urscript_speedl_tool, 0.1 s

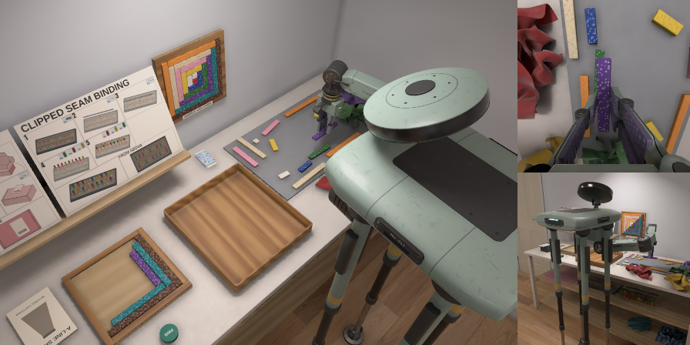R 278 1085 1224, 0 100 1, -69 0 73, 21. Base. Camera 1203, 2 74 67, 100 -2 0

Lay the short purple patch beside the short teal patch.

speedl(in_tool([0.237, 0.007, -0.001, 0.00, 0.00, 0.00]), a=5)
rq_move(232)
set_base([0.000, 0.000, 0.00])
